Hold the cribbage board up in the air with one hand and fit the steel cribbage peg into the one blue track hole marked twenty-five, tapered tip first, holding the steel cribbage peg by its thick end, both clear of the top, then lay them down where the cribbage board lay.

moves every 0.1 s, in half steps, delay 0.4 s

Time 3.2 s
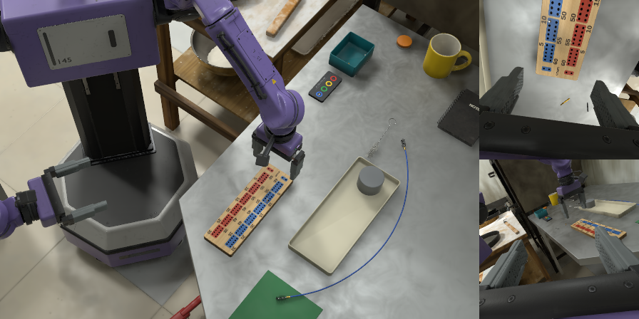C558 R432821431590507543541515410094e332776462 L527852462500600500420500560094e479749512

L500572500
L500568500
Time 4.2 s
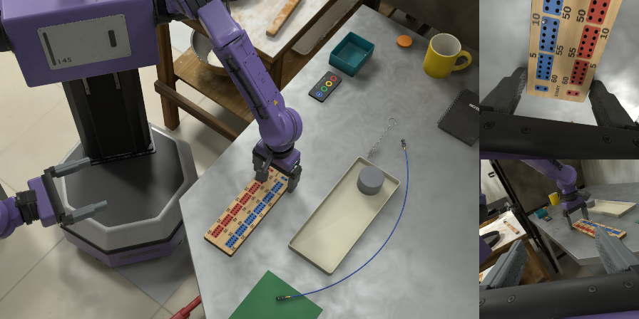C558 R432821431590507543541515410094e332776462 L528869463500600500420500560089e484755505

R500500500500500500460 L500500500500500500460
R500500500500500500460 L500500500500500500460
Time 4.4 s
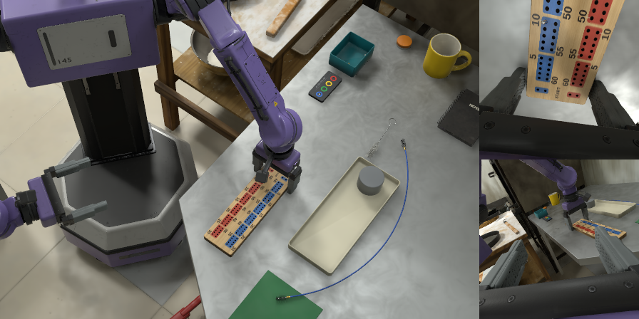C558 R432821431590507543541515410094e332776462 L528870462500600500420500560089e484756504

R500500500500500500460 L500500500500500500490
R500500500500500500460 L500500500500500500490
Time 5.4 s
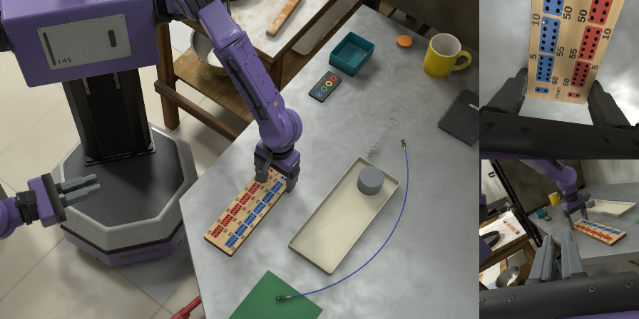C558 R432821431590507543541515410013e332776462 L528870462500600500420500560080e484756504

L498414490498510501500
L497410479500520500500
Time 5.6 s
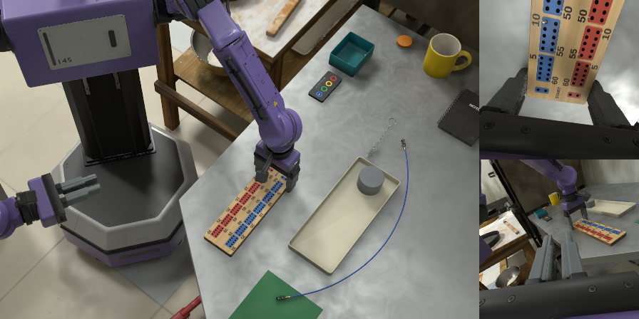C558 R432821431590507543541515410013e332776462 L528868462500600500420500560080e483755505

L497428469500534500500
L494450459500542500500
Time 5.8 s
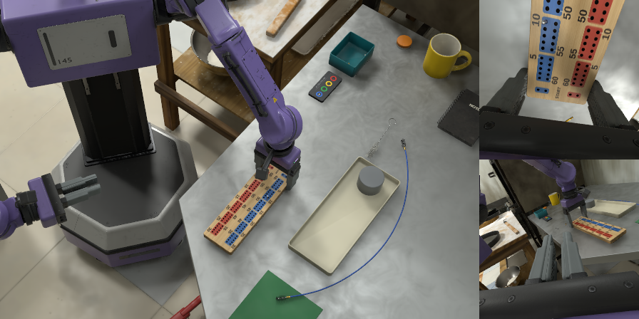C558 R432821431590507543541515410013e332776462 L528865462500600500420500560080e483754506

L492470453499548503500
L493478450499550503500
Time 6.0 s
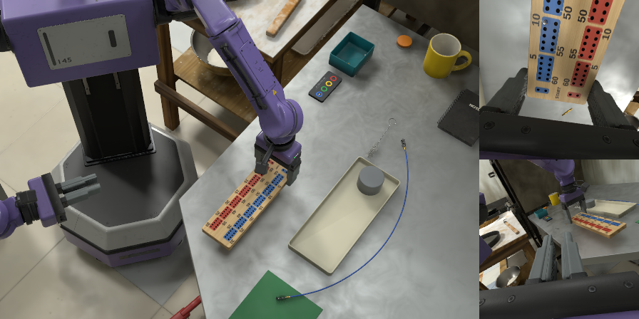C558 R432821432590507543541515410013e332776462 L528858462500600500422500562080e481752508

L493482450498552501500
L491484451498552501500
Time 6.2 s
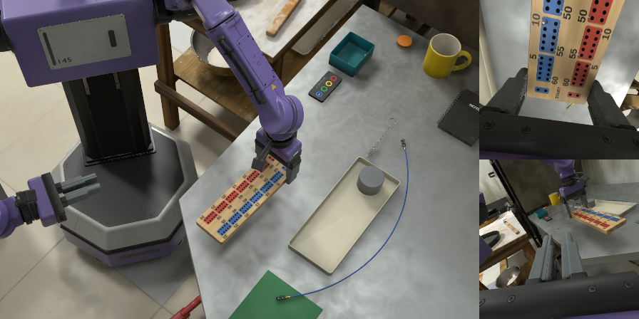C558 R432821432590507543541515410013e332776462 L527852458501600501430500572080e480750510

L491484451498552501500
L490484449498552501500
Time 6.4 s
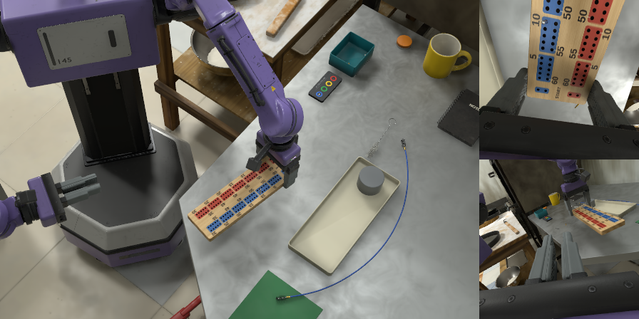C558 R432821431590507543541515410013e332776462 L527850454500600501440500580080e482751510

L492484449498552501500
R504500498 L491484451498552501500
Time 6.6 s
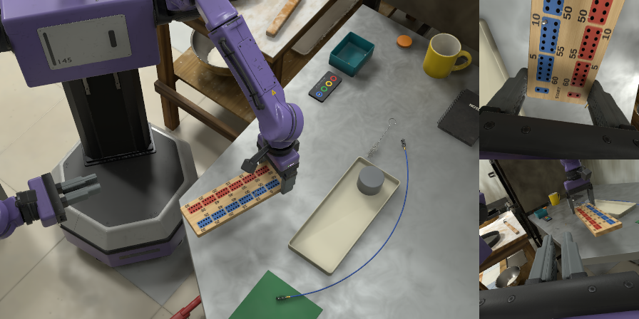C558 R432821432590507543541515410013e332776462 L526849451500600501453500588080e483751509

R521502497499504498500 L491484451498552501500
R543504494497510497500 L491484451499552503500
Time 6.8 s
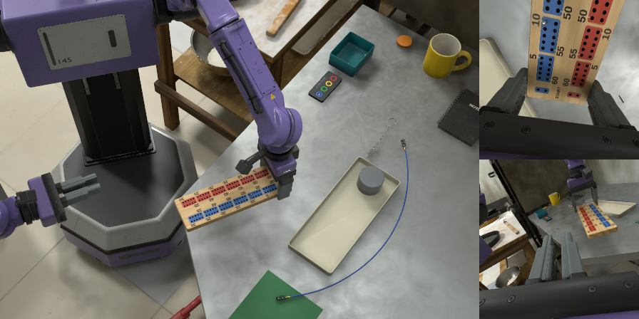C558 R432821432590507543541515410013e332776462 L526848448500600500462500593080e484752509

R574506489494516496500 L493484450499552503500
R600510483493522494500 L493484450499552503500
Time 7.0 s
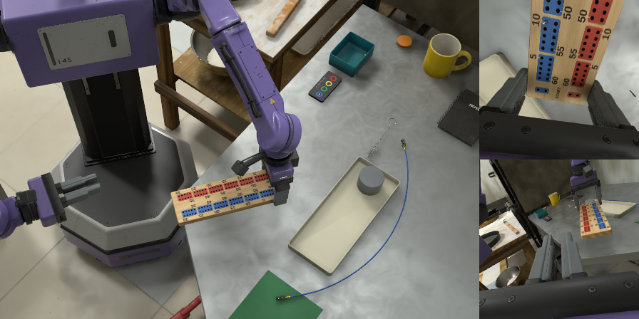C558 R432821432590507543541515410013e332776462 L525847444501600500476500597080e485753508

R619512477490526493500 L493484450498552501500
R630514476490528493500 L493484450498552501500
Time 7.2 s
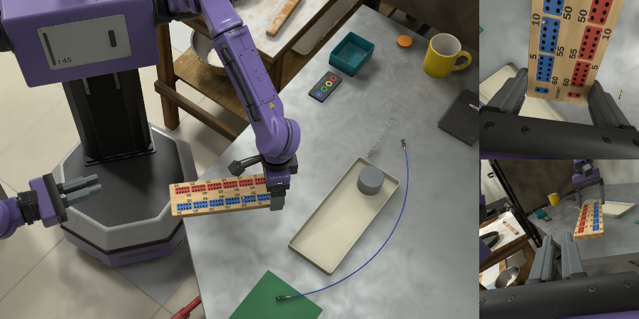C558 R433821431591507542540515410013e333776461 L525845440501600500490500600080e487754507

R635514474490530493500e579522480 L490484449498552501500
R636514476490530493500e583528480 L491484451500552500500
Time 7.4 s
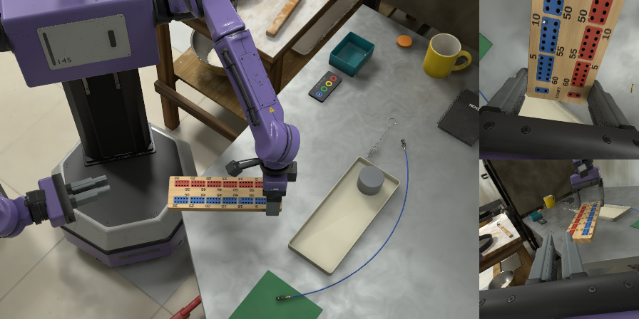C558 R439821430592506538537513408013e335776461 L524844436500600500505500600080e489756506

R638514475490530493500e587532483 L491484451501552502500
R637512478490530493500e587540485 L491484451501550502500
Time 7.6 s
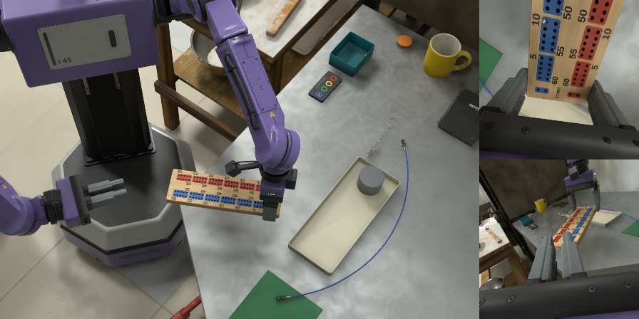C558 R451823428595505530529509405013e342779458 L524843431500600500522500597080e491759503

R633510479492528493500e589546488 L492484453498548501500
R626508483493524494500e588544495 L494486457498544501500
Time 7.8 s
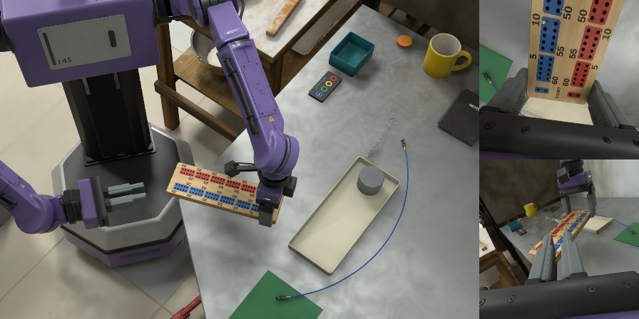C558 R459824427597504524524507403013e345779457 L523842428500600500533500594080e492760503

R611506489e584540502 L494488463498540501500
R596502494497510497500e576532507 L495490469500534500500
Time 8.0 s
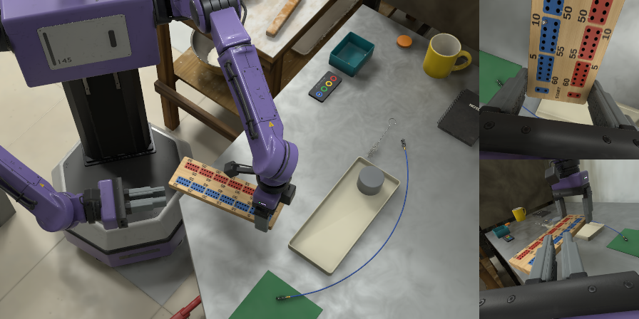C558 R470825425599503517517504401013e352782456 L523841424500600500546500589080e493762501

R576502499499506498500 L496492476501526502500
R557498500 L496492482500520500500
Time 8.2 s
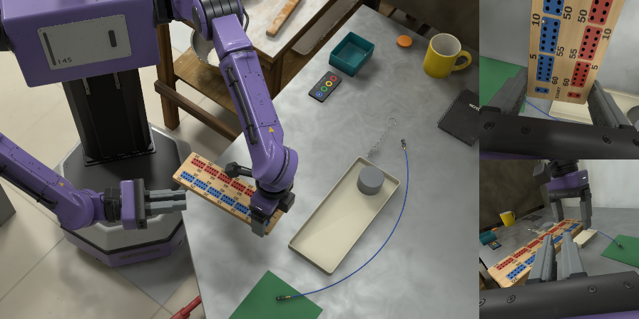C558 R480825424599501510510502401013e359785455 L522840421500600500557500582080e494765498

R533500500
hold
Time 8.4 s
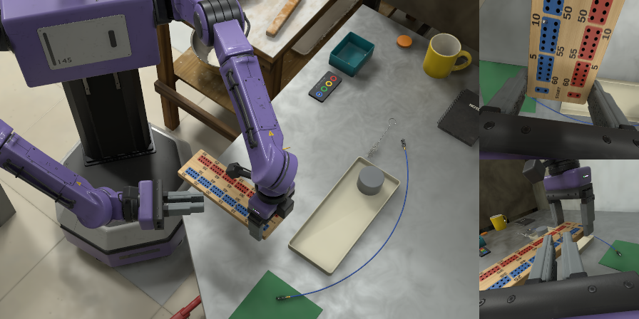C558 R491826423600500506506500400013e369790455 L522839417500600499568501574080e495770496

L496498500501502502500
R503498501
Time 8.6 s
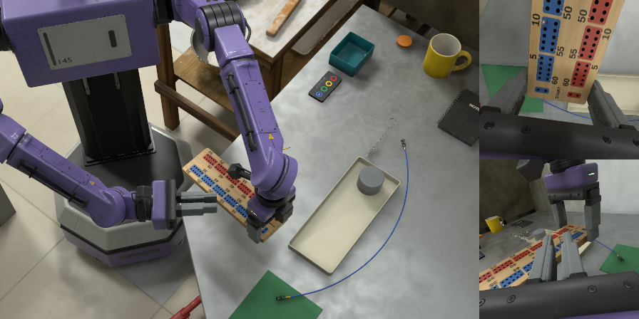C558 R495826423600500505505500400013e371791456 L522839416500600499571500570080e495771495

hold
L500498500503500501500
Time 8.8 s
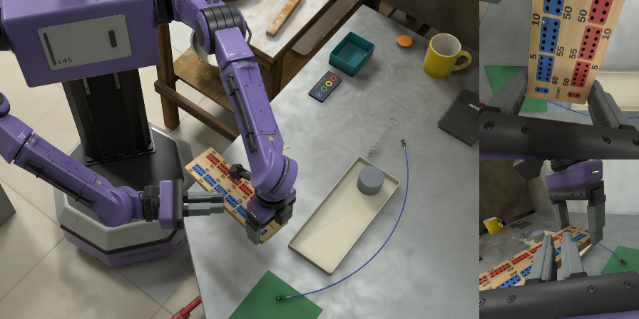C558 R498826423600500504504500400013e375792456 L522838415500600499574500568080e495772495

L501498502
hold
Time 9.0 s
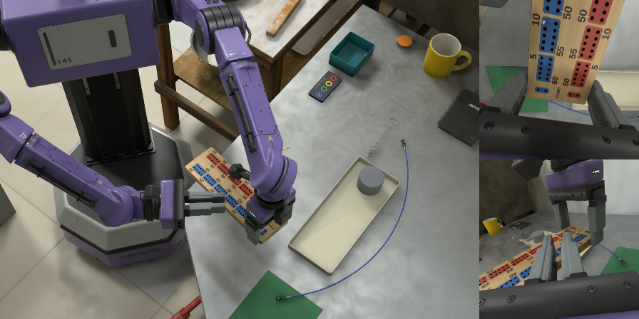C558 R498826423600500504504500400013e375792456 L521838415500600499574501567080e495772494

hold
R507504501
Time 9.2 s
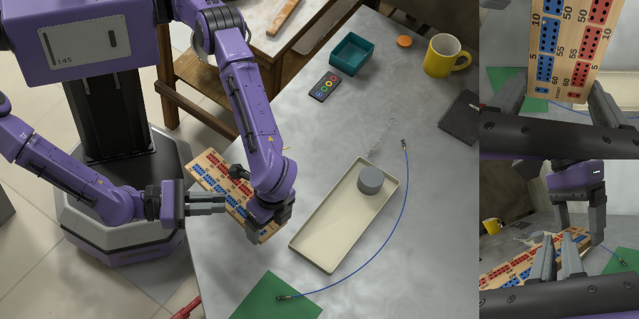C558 R498826423600500504504500400013e375792456 L521838414500600499574501567080e495772494

R516510502498500501500
R525514502
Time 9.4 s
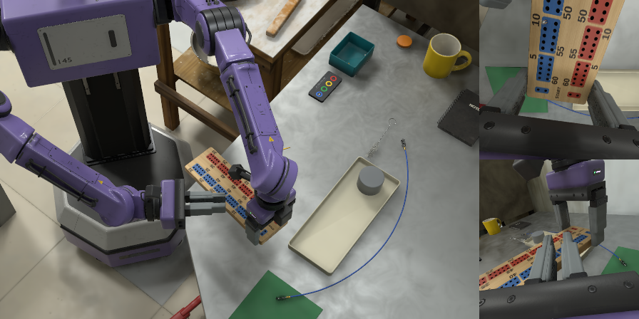C558 R498826423600500504504500400013e375792456 L521838414500600500574500567080e495773494

R531516501
R533512500
R531508501
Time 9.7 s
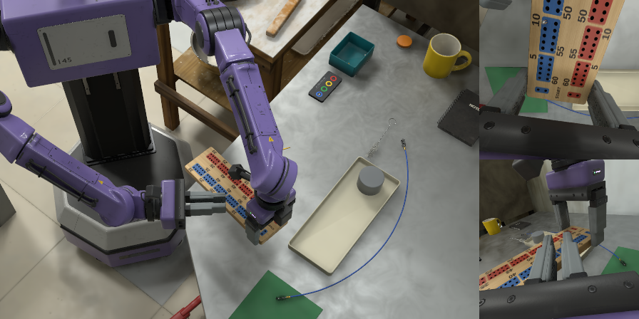C558 R499826423600500504504500400013e376792457 L521838415500600500574500567080e495773494

R525504502
R521502502
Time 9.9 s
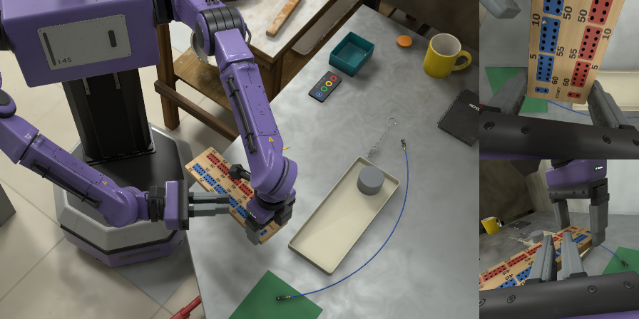C558 R501828423600500504504500400013e377794457 L521838415500600500574500567080e495773494

hold
hold
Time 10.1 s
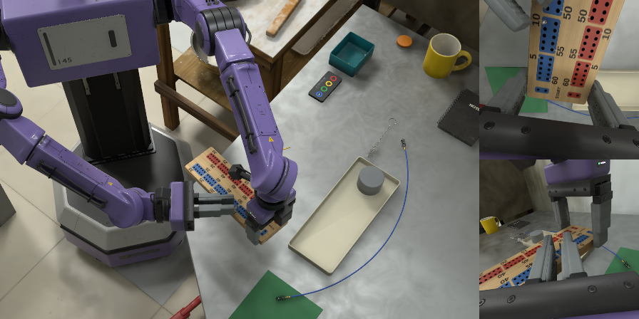C558 R504829423600500504504499400013e380795458 L521838415500600500574500567080e495773494

hold
hold
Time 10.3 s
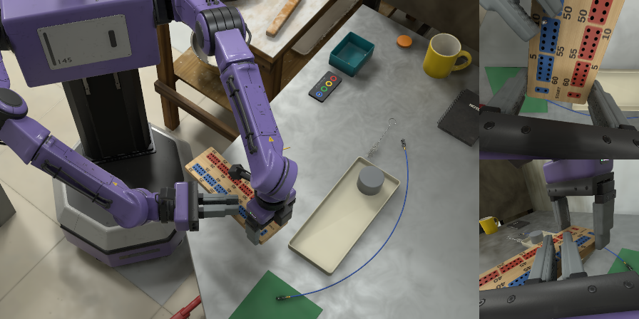C558 R506829423600500504504499400013e382797458 L521838415500600500574500567080e495773494

R500498500500500500487
hold
